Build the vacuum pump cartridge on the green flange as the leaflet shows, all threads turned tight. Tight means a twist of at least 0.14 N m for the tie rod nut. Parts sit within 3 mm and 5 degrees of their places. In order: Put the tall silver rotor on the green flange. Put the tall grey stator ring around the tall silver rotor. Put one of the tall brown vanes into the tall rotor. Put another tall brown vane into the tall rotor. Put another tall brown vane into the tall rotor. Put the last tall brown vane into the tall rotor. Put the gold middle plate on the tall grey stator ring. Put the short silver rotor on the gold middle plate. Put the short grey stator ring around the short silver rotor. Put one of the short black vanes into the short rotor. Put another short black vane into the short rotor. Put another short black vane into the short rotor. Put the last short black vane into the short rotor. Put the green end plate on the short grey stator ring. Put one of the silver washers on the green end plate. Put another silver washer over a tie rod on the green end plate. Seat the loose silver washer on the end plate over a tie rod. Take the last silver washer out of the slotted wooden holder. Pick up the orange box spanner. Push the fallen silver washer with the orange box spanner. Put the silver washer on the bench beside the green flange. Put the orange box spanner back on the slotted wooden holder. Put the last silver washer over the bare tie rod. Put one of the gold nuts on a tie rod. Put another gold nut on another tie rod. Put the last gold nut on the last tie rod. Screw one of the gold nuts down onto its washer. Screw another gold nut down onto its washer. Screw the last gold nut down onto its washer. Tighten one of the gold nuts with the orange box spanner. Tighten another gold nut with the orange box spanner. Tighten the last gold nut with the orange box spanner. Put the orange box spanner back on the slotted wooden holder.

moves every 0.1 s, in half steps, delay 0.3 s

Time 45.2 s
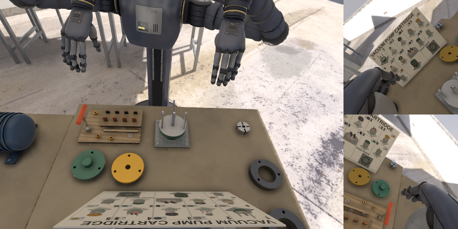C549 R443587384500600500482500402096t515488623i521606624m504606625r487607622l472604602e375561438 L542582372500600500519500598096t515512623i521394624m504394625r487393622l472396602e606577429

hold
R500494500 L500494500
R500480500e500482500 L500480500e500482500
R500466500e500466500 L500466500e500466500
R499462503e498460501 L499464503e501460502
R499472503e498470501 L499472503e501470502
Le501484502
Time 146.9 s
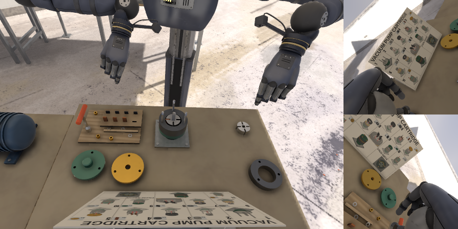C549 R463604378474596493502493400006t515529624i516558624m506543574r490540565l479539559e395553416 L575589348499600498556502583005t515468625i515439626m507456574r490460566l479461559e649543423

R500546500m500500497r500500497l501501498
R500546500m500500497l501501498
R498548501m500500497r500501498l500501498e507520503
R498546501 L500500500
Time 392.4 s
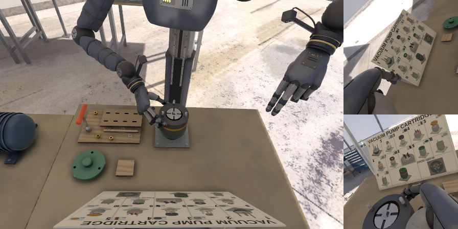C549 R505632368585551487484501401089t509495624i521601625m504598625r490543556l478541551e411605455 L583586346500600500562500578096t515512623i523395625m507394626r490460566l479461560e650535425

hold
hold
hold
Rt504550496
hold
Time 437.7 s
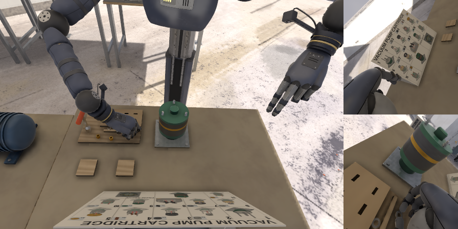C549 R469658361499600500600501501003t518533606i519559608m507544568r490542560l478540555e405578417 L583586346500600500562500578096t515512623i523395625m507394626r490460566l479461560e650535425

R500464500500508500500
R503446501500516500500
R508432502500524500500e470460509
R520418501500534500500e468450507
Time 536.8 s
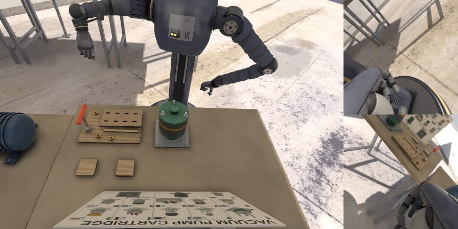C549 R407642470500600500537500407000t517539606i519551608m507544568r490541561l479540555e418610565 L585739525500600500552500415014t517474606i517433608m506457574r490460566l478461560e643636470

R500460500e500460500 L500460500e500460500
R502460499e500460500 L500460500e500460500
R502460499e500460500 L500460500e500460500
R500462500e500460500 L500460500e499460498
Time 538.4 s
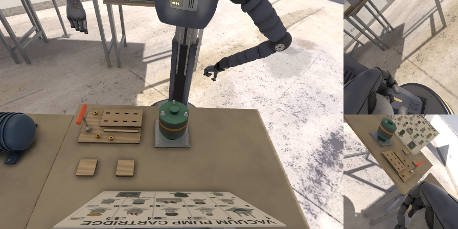C549 R408609470500600500537500407000t517539606i519551608m507544568r490541561l479540555e418576565 L585706524500600500552500415014t517474606i517433608m506457574r490460566l478461560e642603470

hold
R500498500
hold
R500498500
R501496494497500499500
R503492486494498499500
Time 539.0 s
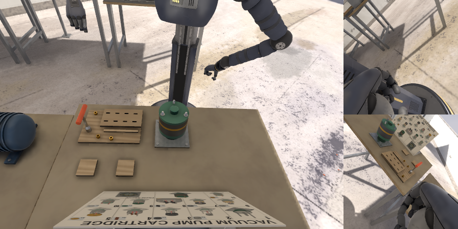C549 R408608470500600500537500407000t517539606i519551608m507544568r490541561l479540555e418576565 L585706525500600500552500415014t517474606i517433608m506457574r490460566l478461560e642603470

R505488475491496497500e486486493
R506482462488494496500e477482487
R508474451484494494500e473482485
R513468441480494492500e468480478
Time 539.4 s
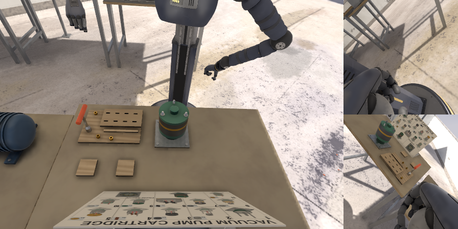C549 R408606466502600495538494408000t517539606i519551608m507544568r490541561l479540555e417575564 L585706525500600500552500415014t517474606i517433608m506457574r490460566l478461560e642603470

R516462431476494490500e465476473
R519456424472494487500e463470470
R520452416470496484500e460472462
R523446409469498483500e457470454
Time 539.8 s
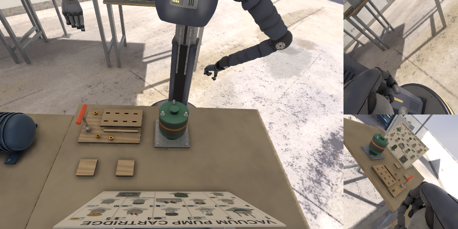C549 R411600454508598482542480411000t517539606i519551608m507544568r490541561l479540555e409570559 L585705525500600500552500415014t517474606i517433608m506457574r490460566l478461560e642603470

R524442404469502480500e456466445
R524440399470504477500e456466438
R523440395470508477500e457464433
R521442392472514473500e460466423
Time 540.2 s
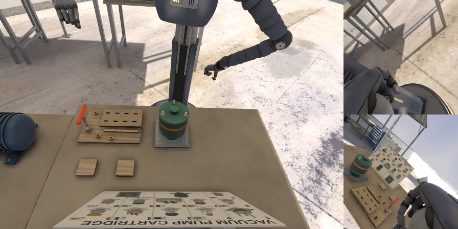C549 R417586430522588458537453420000t517539606i519551608m507544568r490541561l479540555e400563549 L585705524500600500552500415014t517474606i517433608m506457574r490460566l478461560e642603470

R517448389475518471500e464472418
R513456387481522472500e467472409
R508468388486526473500
R505484390489532473500
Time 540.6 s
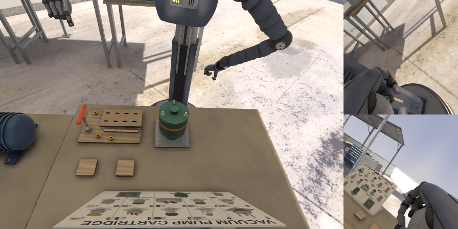C549 R422573405533573440517432428000t517539606i519551608m507544568r490541561l479540555e391555532 L585705525500600500552500415014t517474606i517433608m506457574r490460566l478461560e642603470

R506502395495536475500e485478399
R505520400504538478500e492486396
R503540408511540480500
R507556421516542484500
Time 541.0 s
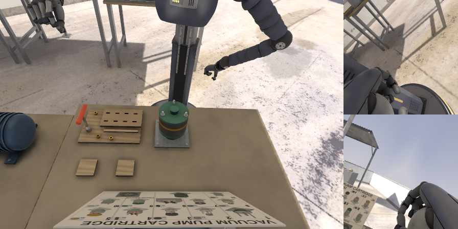C549 R423570384532563429491428432000t517539606i519551608m507544568r490541561l479540555e386550510 L585705524500600500552500415014t517474606i517433608m506457574r490460566l478461560e642603470

R511570434522542490500
R517580450527542494500e524502397
R518582466531540496500e528510406
R512572482532540498500e532502415
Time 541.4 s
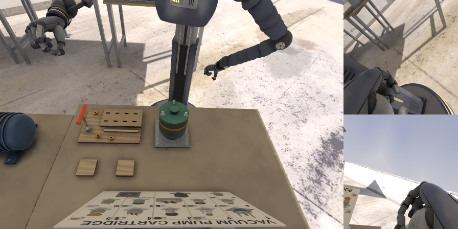C549 R424585365516570431458441431000t517539606i519551608m507544568r490541561l479540555e388548487 L585705524500600500552500415014t517474606i517433608m506457574r490460566l478461560e642603470

R503548498532542498500
R495522511530542499500
R492510520530540499500e528472452
R494506526529536500500e525468462
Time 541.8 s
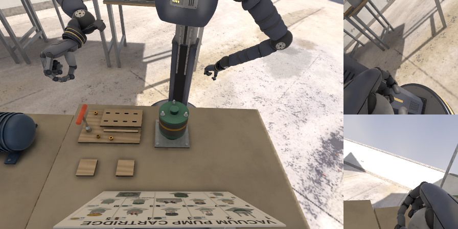C549 R426598362501583445438457434000t517539606i519551608m507544568r490541561l479540555e394548468 L585705524500600500552500415014t517474606i517433608m506457574r490460566l478461560e642603470

R497502531527532501500e522476468
R501500533528528503500e521480471
R504498534527524504500e523474473
R505496533522520504500
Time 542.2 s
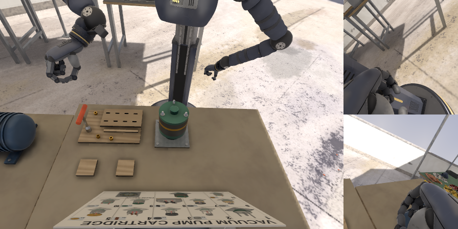C549 R424600368489593465421471446000t517539606i519551608m507544568r490541561l479540555e400543460 L585705524500600500552500415014t517474606i517433608m506457574r490460566l478461560e642603470

R506494527519516504500
R505494521516512502500
R503496515511508502500
R502498511508504502500
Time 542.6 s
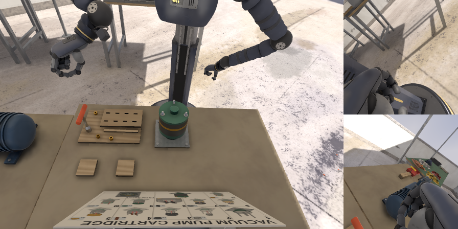C549 R425600376483597484414477454000t517539606i519551608m507544568r490541561l479540555e404539455 L585705524500600500552500415014t517474606i517433608m506457574r490460566l478461560e642603470

R502500506503502501500
hold
R500500500
hold
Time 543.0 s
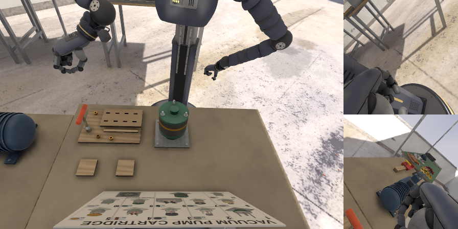C549 R426599379481598491413479456000t517539606i519551608m507544568r490541561l479540555e405538454 L585705524500600500552500415014t517474606i517433608m506457574r490460566l478461560e642603470

hold
Rt501500501i500501502m499500501
Rt501493509i497515513m499499514r500497507l501499502
Rt499470519i498534519m498511539r499500532l502495517
Rt497457516i501548512m498542552r496532558l500508543
Rt497459506i503537502m498555539r497561551l495543550
Rt499479499i504517498m500544516r499559526l491564529
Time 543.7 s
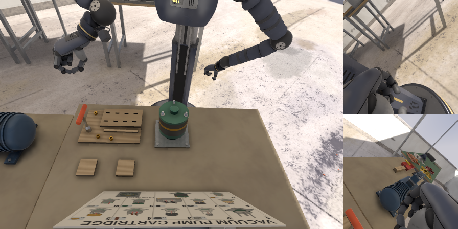C549 R426599379481598490413479456001t518535612i517560618m506542578r490539565l479539556e405538454 L585705524500600500552500415014t517474606i517433608m506457574r490460566l478461560e642603470

Rt500490498i503507498m500521502l494553504
Rm500513500r501513498l498524495
Rm500509500r500508498l500507497
Ri500501500l500504498
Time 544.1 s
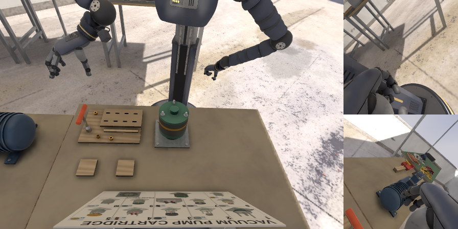C549 R426599379481598490413479456095t515490624i521603625m504598625r488599623l472594607e405538454 L585705524500600500552500415014t517474606i517433608m506457574r490460566l478461560e642603470

Lt501502504i499496506
Lt501512514i498484515
Lt500526517i498471516
Lt498532511i499469508
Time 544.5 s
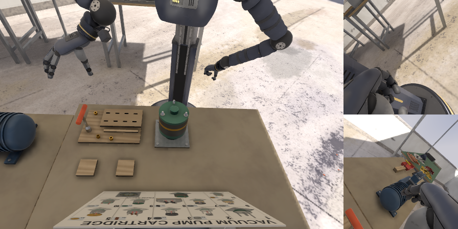C549 R426599379481598490413479456096t515488623i521606624m504606625r488606621l472602604e405538454 L585705524500600500552500415014t517474607i517433608m506457574r490460566l478461560e642603470

Lt498524503
Lt498512499i500492498
Lt499506499
Li500499500
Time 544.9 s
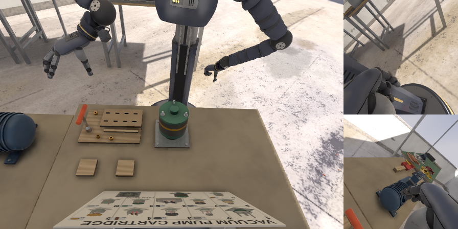C549 R426599379481598490413479456096t515488623i521606624m504606625r488607621l472604602e405538454 L585705524500600500552500415061t517503624i515399625m506457574r490460566l478461560e642603470

hold
Rt500501500i500499500m500499500r500498500l500499500 Lt500497501i500502501
R501502497500502500500t500509501i500491501m500491500r500490500l500493504 L503498501497504499500t500488502i500512502
R501506494500506500500t500516501i500485501m500488500r500487500l500490505e511496488 L506496501493508500500t500489501
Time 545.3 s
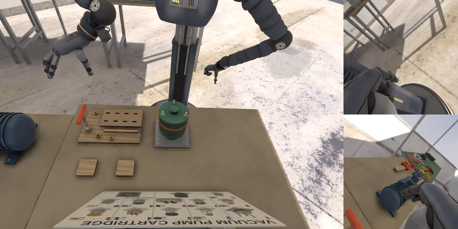C549 R426599379481598490413479456096t515488623i521606624m504606625r488607621l472604602e405538454 L585705524500600500552500415072t515513623i515394624m506457574r490460566l478461560e642603470

R502508489499510503500t500515501i500486501m500488500r500487500l500489505 L508494502491514501500t500488500i500513500
R504510488499510503500t500513500i500488500m500488500r500487500l500489503 L510494500490516500500t500490500i500511500
R503512486499512503500t500513500i500488500m500488500r500487500l500489502 L511492502487518499500t500488500i500511500
R502514484499512503500t500513500i500489500m500488500r500487500l500488500 L512490504486520500500t500487500i500512500
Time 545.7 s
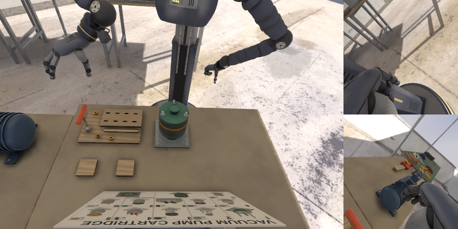C549 R426600377480598491411478460076t515502624i521591625m504595625r488593621l472594608e407538451 L586705525499600496547497412053t515500625i515408626m506457574r490460566l478461560e643602471

R502514484499514503500t500512500i500488500m500488500r500488500l500489500 L514490503486522500500t500489500i500511500
R502516484499514503500t500508500i500495500m500488500r500495500l500497500 L514490503484524501500t500490500i500512500
R503518483498514504500t500502500i500494500m500495500r500495500l500496500 L514492503482526502500t500491500i500512500
R503518483498514504500t500502500m500496500 L514492503481528501500t500491500i501513500
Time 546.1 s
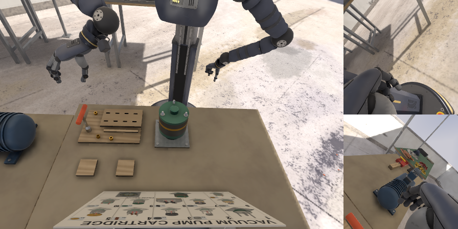C549 R426603374477597493408476469046t515517624i521577626m504579626r488577621l472577609e411540446 L589703525498599486533487406031t515485625i515423625m506457574r490460566l478461560e644600474

R504518485499514503500t500503499i500496499m500499499 L515492504479528502500t500490500i501513500
R503520486499514503500t501513498i500493499m500496499 L516492506479528505500t500489500i501506500
R503522486499512503500t500503500i500498500m500499500 L518492505479530505500t500494500
R503520486499512503500t500507499i500496500m500497500 L518492502479532505500t501489497i502513496m500500499r500500498l501500499
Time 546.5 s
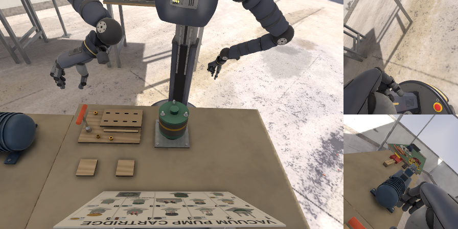C549 R427607371474597495406474479035t515522624i521571625m504572625r488572621l472574609e417544441 L592701525493596473513474404012t515474625i516438626m506457574r490460566l478461560e645599478

R503522486499512503500t499494501i500504500m500501500 L518494502477532506500t500496500i500502500m499500500r499500500l501500500
R502522489499510503500i500504500m500501500 L519496504477530509500t500491497i501508497m500500499r500500499l500500499
R502522492499508503500 L518496505477530509500t502482493i503516493m500500497r500500497l500500497
R502520492499508503500 L518496505477532509500t500498500i500501500m501500500r500501500l500500499
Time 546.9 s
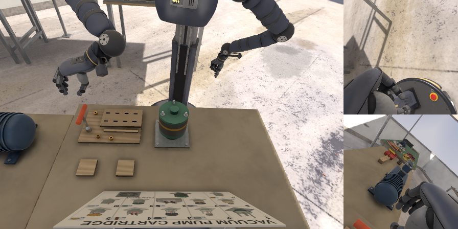C549 R427611368472596497405472487025t516529623i521567625m504570625r488572621l472574609e423548436 L595699525483591462495461408000t516464624i517447624m506457574r490459566l479461559e647597482

R502522492499508503500e523510487 L517498503476532511500t500501501m500500497r500500498l500500498
R500522493498506501500 L518500502476532511500t499504502i499493502m500500502r500500502l500500502
R501520494498504501500 L518502502477532513500i499495501
R501518494 L516502502477532513500
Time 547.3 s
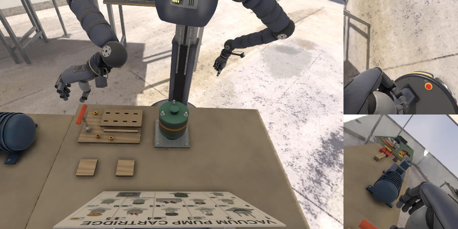C549 R427616366470595499405470494033t515523624i521571625m504571625r488572621l472574609e427551433 L598698525466582453477444420000t515461623i517448624m507457573r490460564l479461558e648595485

R499518496500502500500 L516502502477532513500
R501518497500502500500 L513504501478530515500
R502516499 L513504501480530516500
R500514500500502500500 L514506500480530516500
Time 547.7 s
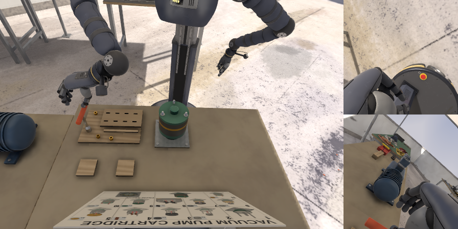C549 R428621365470595499405470497033t515523624i521571625m504571625r488572621l472574609e430554432 L601698526447569450466429438000t515464625i516443625m506457574r490460566l478461559e648594487

R500512500 L513508498480528516500
R500510500 L512508499481526515500
R500508500 L509506499483526514500
L509506499484526516500
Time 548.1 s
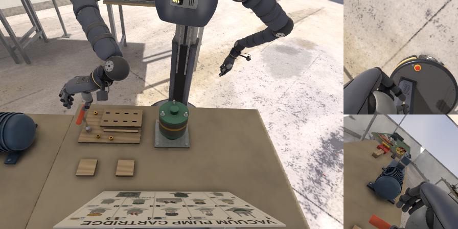C549 R428624364470595500405470498033t515523624i521571625m504571625r488572621l472574609e431557431 L603699526428553455463416459000t515464625i516443625m506457574r490460566l478461560e646596489

L509508499486524515500
L507508500486522515500
L506508498487520513500
L506506498489518512500
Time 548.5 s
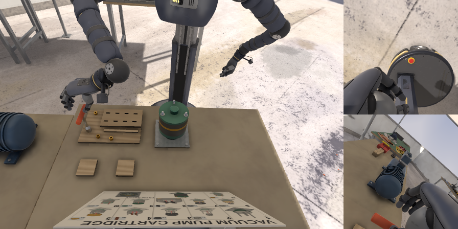C549 R428626364470595500405470498033t515523624i521571625m504571625r488572621l472574609e431557431 L605700526415539465468408478000t515464625i516443625m506457574r490460566l478461560e644599489

L503506498491516511500
L504506499491514508500
L504504499495508506500
hold
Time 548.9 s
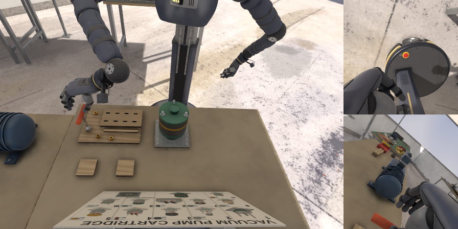C549 R428626364470595500405470498033t515523624i521571625m504571625r488572621l472574609e431557431 L606701526407527475475404491000t515464625i516443625m506457574r490460566l478461560e641603490

L500500500
hold
hold
R502508499
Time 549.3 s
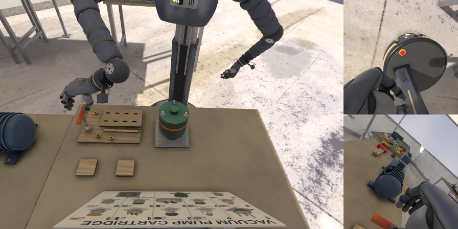C549 R428625364470595500405470498033t515523624i521571625m504571625r488572621l472574609e431557431 L606701526405522479478403495000t515464625i516443625m506457574r490460566l478461560e640604490

R506520498499502503500
R508526497
R506526498
R504522499500502500500
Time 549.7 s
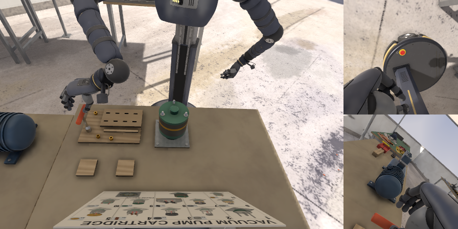C549 R428628364469595500405469499033t515523624i521571625m504571625r488572621l472574609e433559431 L606701526405523479478403495000t515464625i516443625m506457574r490460566l478461560e640604490

R503520501
R500514500
hold
hold
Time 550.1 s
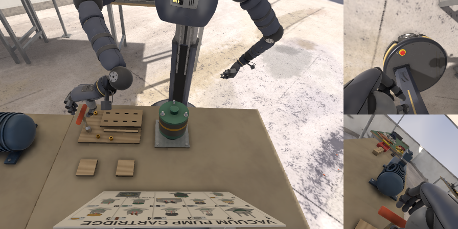C549 R429633364468595500405468500033t515523624i521571625m504571625r488572621l472574609e435563430 L606701526405523479478403495000t515464625i516443625m506457574r490460566l478461560e640604490

Rt500501500
Rt500505500i500496500m500496500r500496500l500495500
hold
Rt500505500i500496500m500496500r500496500l500495500
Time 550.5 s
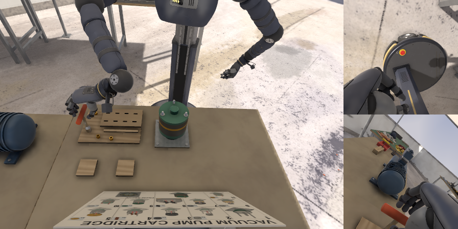C549 R429634364468595500405468500033t515523624i521571625m504571625r488572621l472574609e436563430 L606701526405523479478403495000t515464625i516443625m506457574r490460566l478461560e640604490

Rt500504500i500496500m500496500r500496500l500495500
Rt500504500i500496500m500496500r500496500l500494500
Rt500504500i500496500m500496500r500496500l500494500
Rt500504500i500496500m500495500r500496500l500494500
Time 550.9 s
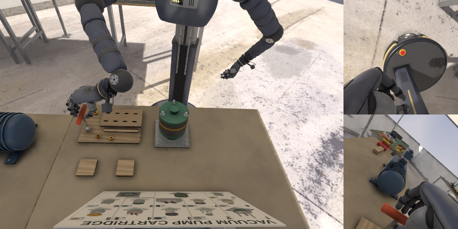C549 R429634364469595500405469500023t515529624i521567625m504566625r488567621l472567609e436563430 L606701526405523479478403495000t515464625i516443625m506457574r490460566l478461560e640604490

Rt500504500i500496500m500495500r500496500l501494500
Rt500499500i500496500m500501500r500496500l501494500
Rt500505498i500499499m500500499r500495500l501500500
Rt501512496i499496498m500498499r500497500l500502500
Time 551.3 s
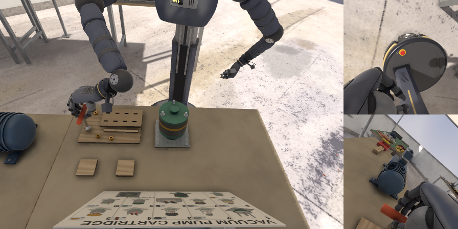C549 R429633364468595500405468500015t515532625i521562625m504562626r488562621l472559610e436563430 L606701526405523479478403495000t515464625i516443625m506457574r490460566l478461560e640604490

Rt502519493i499493497m500495498
R500500500t501517495r500498499
R500496500i500491498
R500492500i500491497
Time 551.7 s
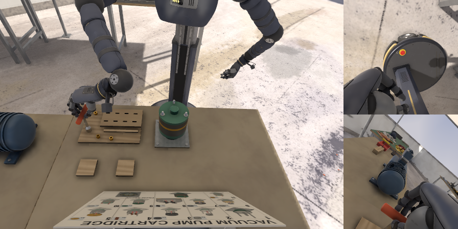C549 R429634364468595500405468500013t516534624i521562625m504562625r488560622l473559610e436563430 L606701526405523479478403495000t515464625i516443625m506457574r490460566l478461560e640604490

R499486498t500515495
R500480500
R500478500e496480501
R500478500500498500500
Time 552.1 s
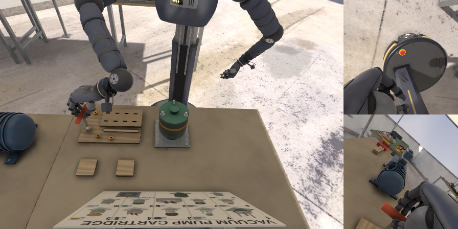C549 R429632364469595500405469500013t516534624i521562625m504562625r488559622l473559610e435562430 L606701526405523479478403495000t515464625i516443625m506457574r490460566l478461560e640604490

R501480502500494500500
R502482503500490500500
R502480503500486500500
R504480507500480500500
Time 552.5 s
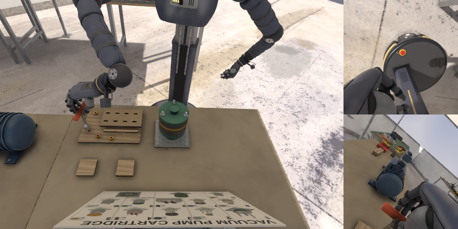C549 R429627364469595499405469497013t516534624i521562625m504562625r488559621l473559610e433559430 L606701526405523479478403495000t515464625i516443625m506457574r490460566l478461560e640604490

R508478509500474500500
R512478511500468500500
R516480516500460500500e459468528
R520482523502454499500e454466531
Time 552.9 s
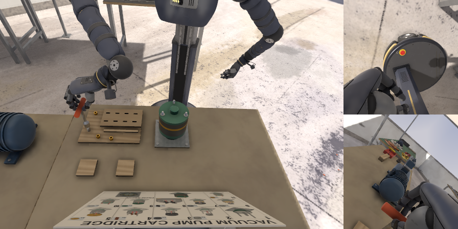C549 R431623365469595495406469484013t516534624i521562625m504562625r488559621l473559610e427554433 L606701526405523479478403495000t515464625i516443625m506457574r490460566l478461560e640604490

R526482528502448499500e448466540
R531484532500440500500e445466547
R536488539500434500500t499515495e446472551
R543490546501430497500e444474560
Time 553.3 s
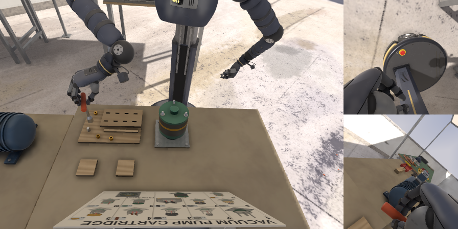C549 R436619370474595483421469448013t516534624i521562625m504562625r488559621l473559610e417547440 L606701526405523479478403495000t515464625i516443625m506457574r490460566l478461560e640604490

R549494554501428497500e441486569
R555498559500426500500e440510575
R559500562500424500500e441520581
R562504567502422499500e448526584
